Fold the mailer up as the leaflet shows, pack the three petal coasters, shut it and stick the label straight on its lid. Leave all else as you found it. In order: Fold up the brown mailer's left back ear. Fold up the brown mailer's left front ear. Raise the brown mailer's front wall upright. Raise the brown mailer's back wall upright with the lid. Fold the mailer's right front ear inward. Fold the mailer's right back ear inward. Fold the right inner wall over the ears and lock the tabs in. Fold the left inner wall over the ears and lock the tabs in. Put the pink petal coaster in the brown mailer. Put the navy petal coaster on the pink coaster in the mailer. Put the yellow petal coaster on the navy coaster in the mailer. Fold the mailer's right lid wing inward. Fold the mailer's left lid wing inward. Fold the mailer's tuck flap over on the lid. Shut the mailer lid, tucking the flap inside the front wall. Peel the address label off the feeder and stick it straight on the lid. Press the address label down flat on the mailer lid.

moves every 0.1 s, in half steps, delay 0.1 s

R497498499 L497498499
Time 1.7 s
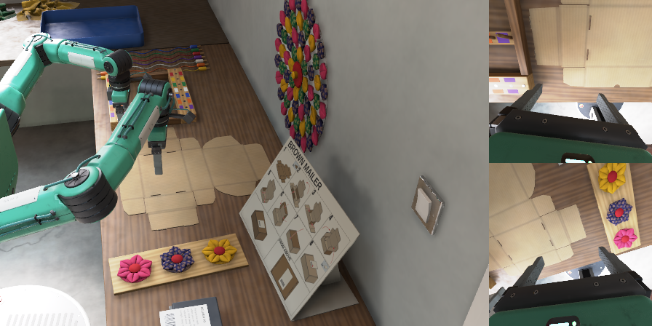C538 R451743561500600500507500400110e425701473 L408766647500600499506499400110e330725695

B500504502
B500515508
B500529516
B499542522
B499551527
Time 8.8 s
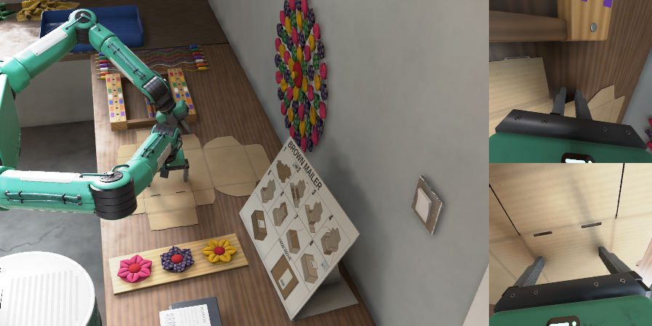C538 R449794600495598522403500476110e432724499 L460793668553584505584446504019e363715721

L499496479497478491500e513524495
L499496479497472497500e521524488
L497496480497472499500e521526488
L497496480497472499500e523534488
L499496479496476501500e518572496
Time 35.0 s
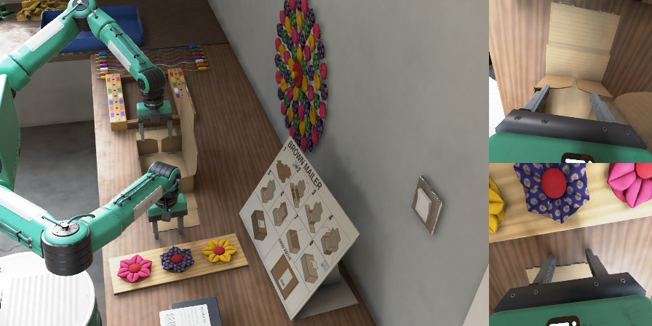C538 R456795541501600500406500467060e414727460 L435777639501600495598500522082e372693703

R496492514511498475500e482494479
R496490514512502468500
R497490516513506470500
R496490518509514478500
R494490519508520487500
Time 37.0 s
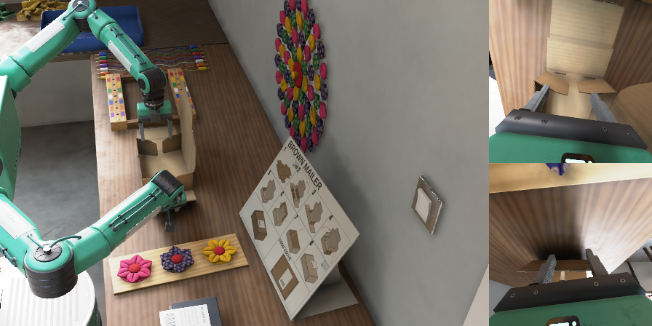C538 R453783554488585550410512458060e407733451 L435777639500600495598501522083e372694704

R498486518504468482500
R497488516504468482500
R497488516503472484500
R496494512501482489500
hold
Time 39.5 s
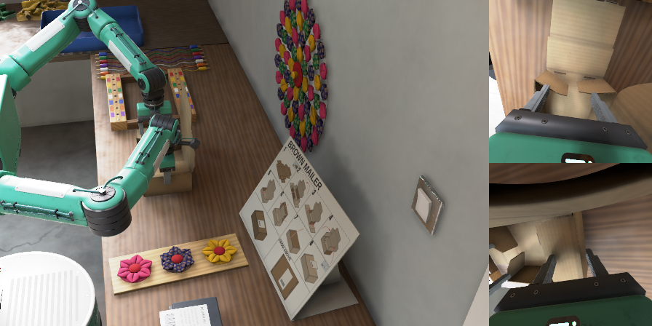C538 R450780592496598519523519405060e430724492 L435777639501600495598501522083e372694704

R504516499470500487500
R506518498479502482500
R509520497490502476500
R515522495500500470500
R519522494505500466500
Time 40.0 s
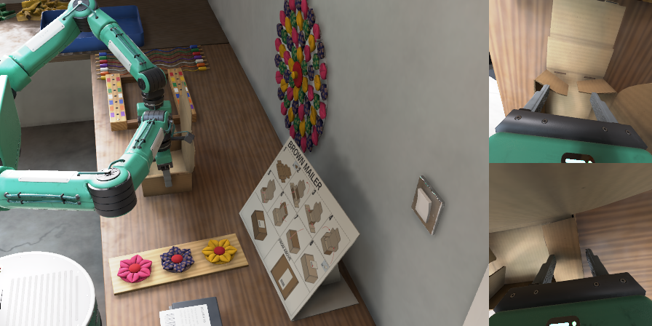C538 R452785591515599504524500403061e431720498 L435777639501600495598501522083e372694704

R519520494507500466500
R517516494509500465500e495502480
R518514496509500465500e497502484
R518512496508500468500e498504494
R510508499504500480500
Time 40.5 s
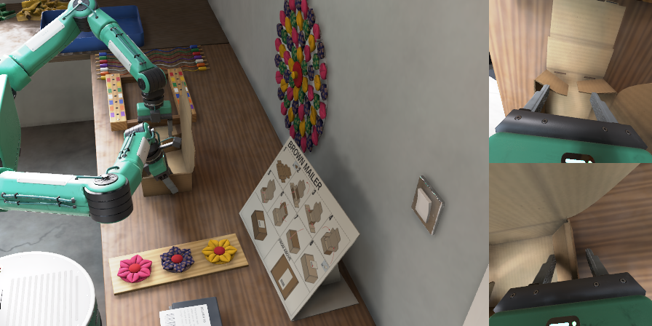C538 R457789590546588512524501403061e430721494 L435777639501600495598501522083e372694704

hold
hold
R501502496500500500460 L497520503502500499493
R502502493500500500460
R503500490500500500460
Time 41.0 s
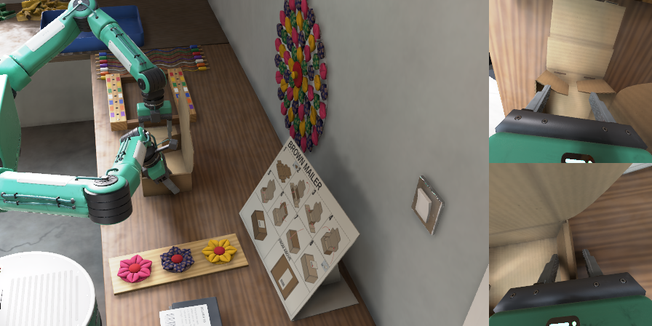C538 R457790590548587513524501403025e430721493 L436778639500600495598501522075e372694703

R504498488497502499479
hold
L496520501499500498500
hold
R499504503
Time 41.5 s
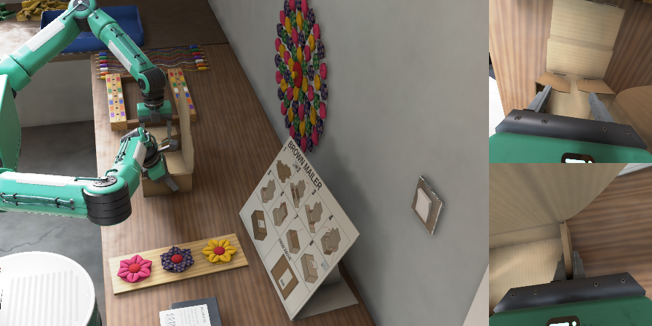C538 R458789588549586511523500403009e430721492 L435778639501600495598501522075e372694704

R499512503
R499522503
R499532503501498502500
R498540501
R499540503
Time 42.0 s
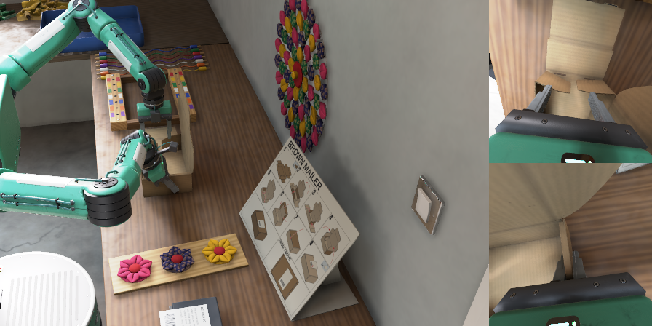C538 R458792588549586511522500402010e430723492 L435778639501600495598501522075e372694704

R499544503
R499544503
hold
R501540502
hold
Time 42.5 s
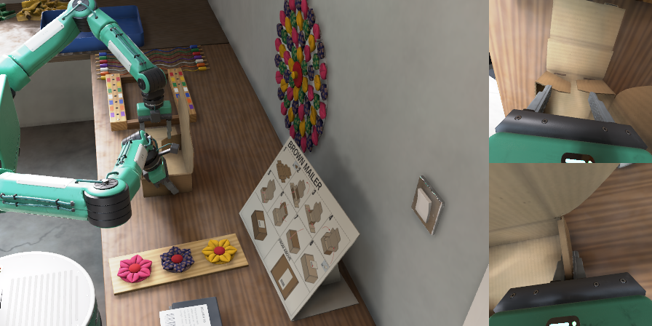C538 R457793588547588510522500402010e430723493 L435778639501600495598501522075e372694704

hold
R503530503 L498492518502500499485
R503522503 L495470540504500501500
R503512503 L486470577506498500500
R503506501 L474488604508498499500e442496552
R505504490e496498489 L454510613506500500500e430506562
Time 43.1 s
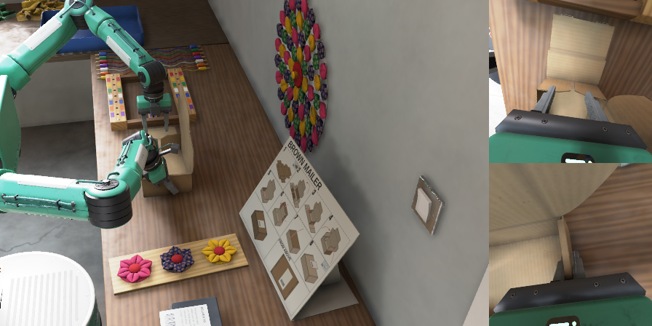C538 R457793588546588511523500403010e430723492 L433774652500600498597501523060e363693711

R507504478 L443518600e426526569
R507504472 L461512558e455528547
R508504468 L484512522e487522519
R509506465 L491548524503506501500e498540520
R507506470 L486588541502512499500e495566529
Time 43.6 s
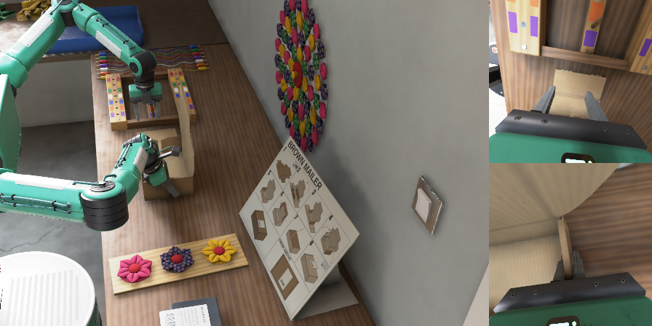C538 R459793582547588511523500403010e427722486 L424778670500600500598500522060e351701724

R505506484 L490580533500508500500e496566527
L495548510
L499532496
L500528494
L501518496
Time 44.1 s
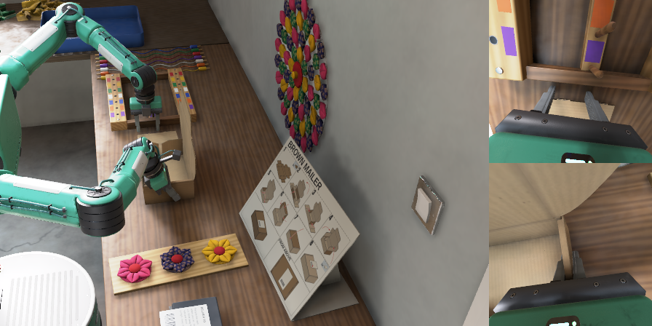C538 R460793580547588511523500403010e427722484 L422795675500600500599500517060e351711727

hold
hold
L506506485500506500500
L509500476501510497500
R501506497 L507496478501508485500
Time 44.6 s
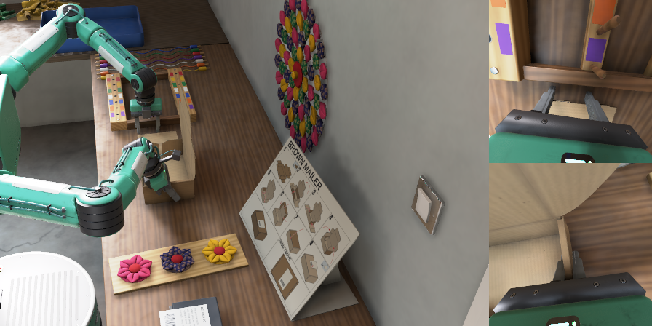C538 R460793580547588511523500403010e427722484 L423795673500600501599500513060e353710726

L504492486501500472500
L504488486502496468500
L503488484502494468500
L502488482502488474500e487518511
L502490480499480484500e501520504
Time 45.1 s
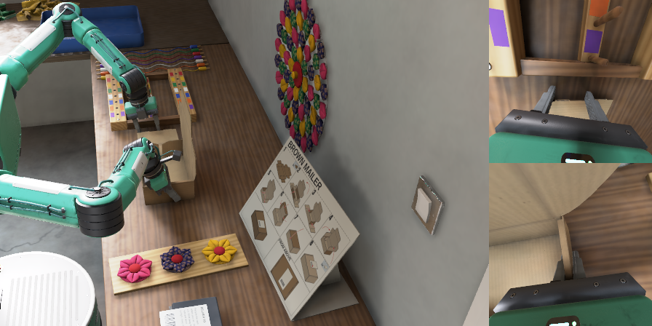C538 R460793579546588510523499403010e427722483 L424793672523597505596476517060e347712730

L503492484486480496500
L502492487472486503500
L502496489466492505500
L502498487464496506500
L504496486464500506500
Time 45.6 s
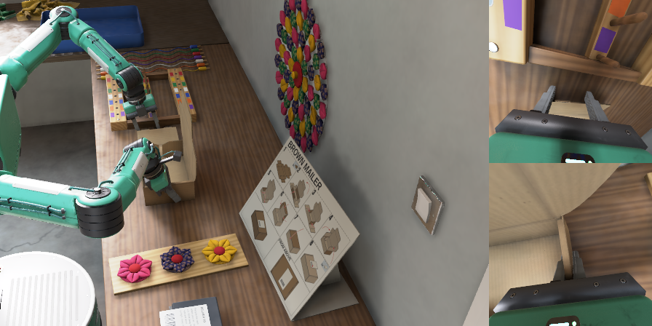C538 R460793578546588510523499403010e427722483 L424792670523597490593481533060e341717733

L503496484466504505500
L503494484466508505500
L501492483468510505500
L502488482469514502500
L504484480472518499500
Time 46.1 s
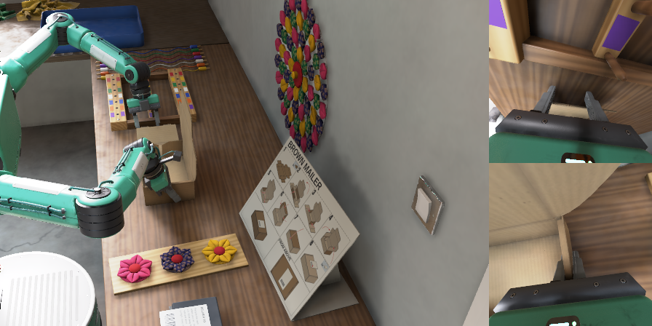C538 R460793578546588510523499403010e427722483 L425790666515589456596497527060e337725736

L505476477485520494500e511502496
L504470475497524491500
L505468473504528486500
L506476475505530484500
L504482480507532483500
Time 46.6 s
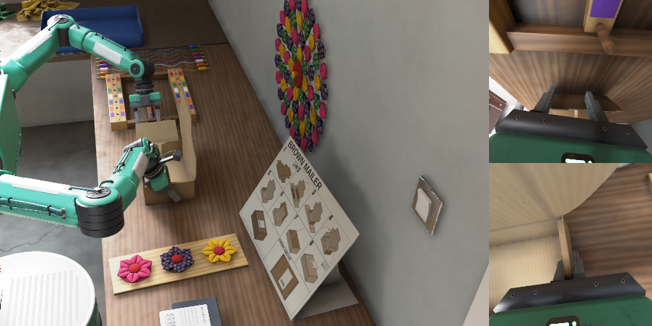C538 R460793579546588511523499403010e427722483 L426783661512585450599490507060e340724735

L502484482505532484500
L502486480504532482500
L502490482503530484500
L502492487501520491500
L500496494
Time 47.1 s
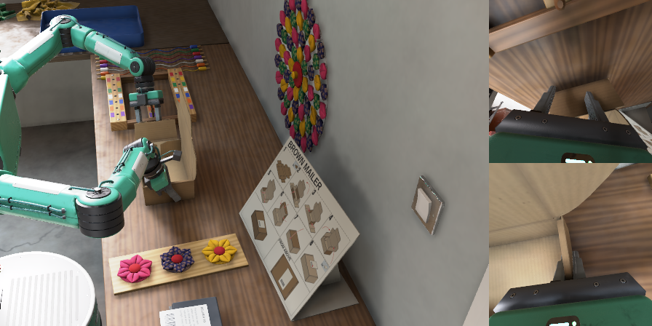C538 R460793579546588511524500403010e427722483 L427780658512586450595475480060e342724734

hold
hold
L499490490504520488500
L502482482507540477500e514494493
L503480478508546474500e516494492
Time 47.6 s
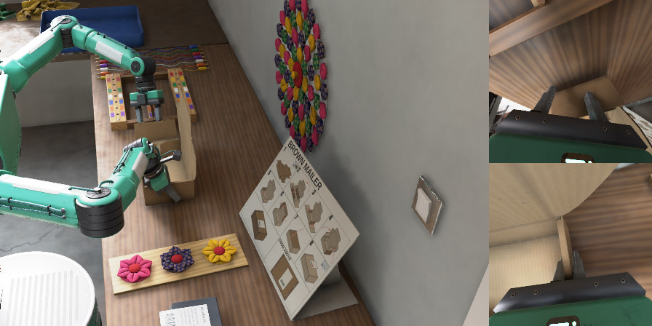C538 R460793579546588512525500403010e427722483 L428778656512586450588467465060e343724734

L504482475508546474500e518496492
L507484470508548474500
L511486465508548474500
L517488458508548474500
L520492453508548474500
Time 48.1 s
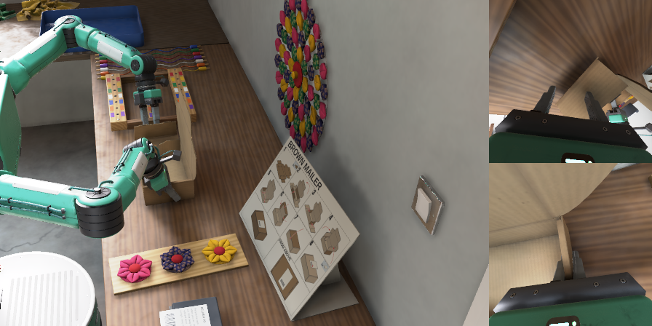C538 R460793579546588512525500403010e427722483 L431775650513587452558454433060e350724730

L521496449507542477500
L519502445504536482500e549502471
L520510440504528486500e550500468
L519516437505518490500e552502465
L513518445512508498500e552492461
